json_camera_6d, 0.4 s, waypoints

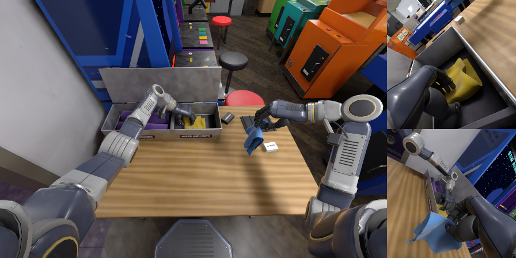R 241 -11 528, -33 43 84, -82 -57 -3, 0, tips 17 43 122, 20 59 125, 4 57 125, -12 53 122, -27 55 109. L -36 -30 804, 11 60 79, -99 12 5, 31, tips 15 -24 124, 21 -70 125, 4 -70 125, -12 -67 121, -28 -72 109. Base. Head 0 52. Camera 644, 0 -61 -79
{"right": {"position": [0.241, -0.011, 0.528], "rotation": [-0.461, 0.701, -0.544, -0.823, -0.567, -0.032], "gripper": 0.000, "thumb": [0.017, 0.043, 0.122], "index": [0.020, 0.059, 0.125], "middle": [0.004, 0.057, 0.125], "ring": [-0.012, 0.053, 0.122], "little": [-0.027, 0.055, 0.109]}, "left": {"position": [-0.036, -0.030, 0.804], "rotation": [0.064, 0.791, -0.609, -0.992, 0.116, 0.046], "gripper": 0.031, "thumb": [0.015, -0.024, 0.124], "index": [0.021, -0.070, 0.125], "middle": [0.004, -0.070, 0.125], "ring": [-0.012, -0.067, 0.121], "little": [-0.028, -0.072, 0.109]}, "base": [0.000, 0.000, 0.000], "head": [-0.001, 0.908]}

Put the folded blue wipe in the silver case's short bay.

{"right": {"position": [0.241, -0.011, 0.528], "rotation": [-0.461, 0.701, -0.544, -0.823, -0.567, -0.033], "gripper": 0.000, "thumb": [0.018, 0.060, 0.115], "index": [0.020, 0.046, 0.120], "middle": [0.004, 0.052, 0.123], "ring": [-0.012, 0.052, 0.122], "little": [-0.027, 0.055, 0.109]}, "left": {"position": [-0.032, -0.030, 0.805], "rotation": [0.064, 0.791, -0.609, -0.992, 0.116, 0.046], "gripper": 0.032, "thumb": [0.015, -0.023, 0.125], "index": [0.021, -0.071, 0.125], "middle": [0.004, -0.070, 0.125], "ring": [-0.012, -0.070, 0.122], "little": [-0.027, -0.073, 0.109]}, "base": [0.000, 0.000, 0.000], "head": [-0.001, 0.908]}
